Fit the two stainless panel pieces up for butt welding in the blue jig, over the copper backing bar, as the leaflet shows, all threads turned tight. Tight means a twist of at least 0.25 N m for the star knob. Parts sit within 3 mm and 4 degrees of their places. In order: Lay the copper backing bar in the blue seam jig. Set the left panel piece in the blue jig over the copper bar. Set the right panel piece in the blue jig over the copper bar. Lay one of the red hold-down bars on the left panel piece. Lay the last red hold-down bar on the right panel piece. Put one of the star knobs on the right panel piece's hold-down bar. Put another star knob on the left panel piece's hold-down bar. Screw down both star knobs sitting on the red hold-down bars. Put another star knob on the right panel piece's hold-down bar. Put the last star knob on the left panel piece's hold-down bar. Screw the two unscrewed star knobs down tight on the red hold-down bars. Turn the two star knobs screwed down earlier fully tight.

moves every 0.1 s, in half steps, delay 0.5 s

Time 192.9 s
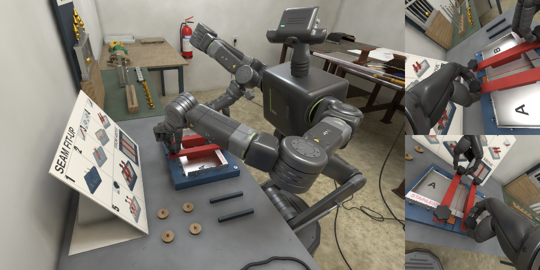C533 R517613439499600500401499488029t511525624i525568625m506570625r490542556l478542551e505542507 L478613405500600501554501416029t519475624i523430625m506432625r490458556l478458551e553576342

R501498502500524500500 L504498502500524500500t491478493i500512497
R503498501500536500500 L502498503500534500500
R503498501500540500500 L502498503498536501500
R501498502500532500500 L502498503498530501500
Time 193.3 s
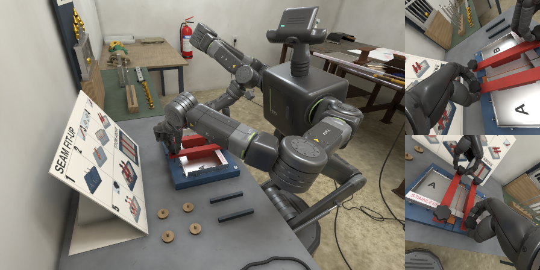C533 R518613439499600500401499488029t512525624i524568625m505570625r490543556l478542551e505542507 L478613405500600500554501416029t518475624i523430625m506432625r490457556l478458551e553576342

R501498502500516500500
Rt512524492
hold
Lt491479493
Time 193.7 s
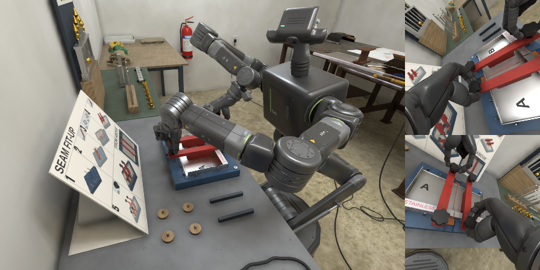C533 R518613439500600500400500509029t513525624i524568625m506570625r490543556l478542551e505541501 L478613405500600501536501407029t517475624i524431625m506431625r490457556l478458551e551578344

hold
L504498502500504500500
hold
Rt513524492m500488495
R502498503
hold
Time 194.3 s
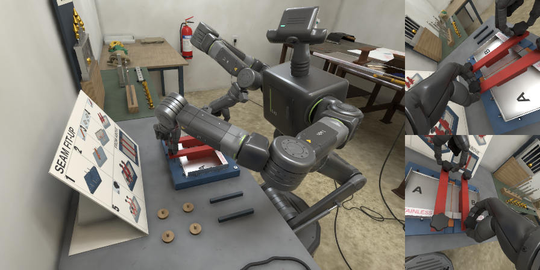C533 R517613439499600500401500515029t513525624i524568625m506570625r490543556l478542551e506540499 L478613405499600500531500405029t517475624i524431625m506431625r490457556l478458551e550578345

Lt492478492
R501498502500506500500 L502498503500506500500
R501498502500518500500t513525492i497488497m499487496 L502498503500520500500
R501498502500532500500 L503498501500536500500t492476492i498512497m501510497
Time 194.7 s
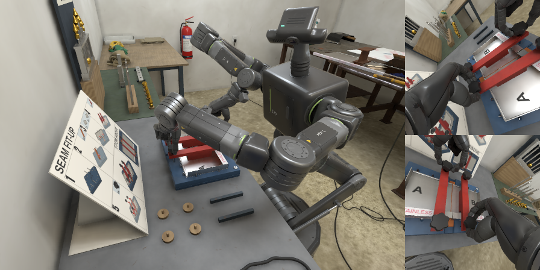C533 R517613439500600500401500515029t513525624i524568625m506570625r490543556l478542551e506540499 L478613405499600500530500405029t516475624i524431625m506431625r490457556l478458551e550579345

R501498502500540500500e509492470 L503498501499546498500t492475491m501510496
R501498502500540500500e516482470 L504498502499546498500i498513496
R502498503500528500500 L504498502500530500500
Lt492474491m500511496
